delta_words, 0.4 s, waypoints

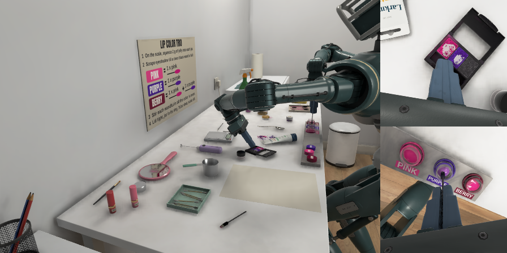R 564 359 1193, 5 100 1, -27 0 96, 2. L 234 434 1007, 53 82 -21, -36 0 -93, 0. Base. Camera 458, -2 32 95, 100 5 0

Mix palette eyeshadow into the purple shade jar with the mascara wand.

R left 7 down 1 away 7 tipaway 0 close 2 L down 6 near 1 tipaway 0 B500500500
